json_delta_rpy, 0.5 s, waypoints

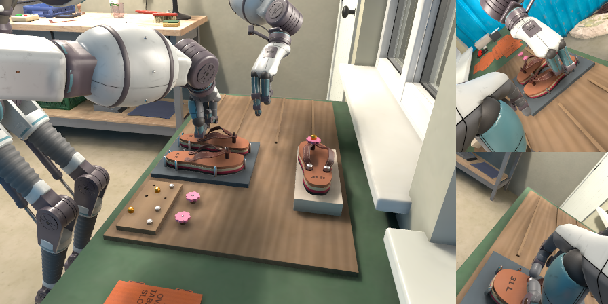R 613 -63 49, 0 0 -100, 3 100 0, 0, tips 25 44 132, 29 69 134, 9 56 79. L 750 67 102, 1 -1 -100, 13 99 -1, 47, tips 21 -12 154, 21 -104 155, 9 -54 93. Base. Camera 880 -909 464, -21 86 -47, 97 23 0

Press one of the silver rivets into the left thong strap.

{"right": {"position": {"x": -0.3, "y": -1.3, "z": 2.3}, "rotation": {"roll": -0.3, "pitch": 0.4, "yaw": 0.1}, "thumb": {"thumb_x": -0.4, "thumb_y": -0.9, "thumb_z": 0.1}, "index": {"index_x": 0.4, "index_y": 0.0, "index_z": 0.2}, "middle": {"middle_x": 0.0, "middle_y": 0.0, "middle_z": -0.2}}, "left": {"position": {"x": 2.3, "y": 0.1, "z": -1.3}, "rotation": {"roll": 0.0, "pitch": 0.1, "yaw": 0.0}, "thumb": {"thumb_x": 0.0, "thumb_y": 0.3, "thumb_z": 0.0}, "index": {"index_x": 0.8, "index_y": -0.1, "index_z": 0.0}, "middle": {"middle_x": 0.0, "middle_y": 0.0, "middle_z": 0.1}}, "base": {"forward": 0.0, "left": 0.1, "turn_left": 0.0}}
